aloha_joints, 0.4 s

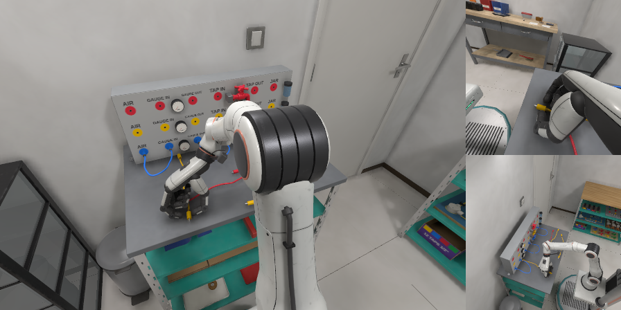R joints 8 17 106 9 97 -123, 464 84 -3, -40 7 -91, 19 98 0, 12, tips 25 44 154, 25 91 156, 9 62 106, -14 57 94, -30 56 84. Torso joints 358. Base. Head -23 38. Camera 20 122 586, 72 -31 -62, -40 -92 0
[0.138, 0.302, 1.859, 0.159, 1.688, -2.152, 0.09, 0.025, 0.044, 0.154, 0.025, 0.091, 0.156, 0.009, 0.062, 0.106, -0.014, 0.057, 0.094, -0.030, 0.056, 0.084, 0.358, 0.000, 0.000, 0.000, -0.409, 0.672]

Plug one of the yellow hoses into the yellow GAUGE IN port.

[0.138, 0.305, 1.861, 0.160, 1.681, -2.154, 0.02, 0.024, 0.050, 0.154, 0.025, 0.086, 0.157, 0.009, 0.062, 0.106, -0.014, 0.057, 0.094, -0.030, 0.056, 0.084, 0.357, 0.000, 0.000, 0.000, -0.409, 0.672]
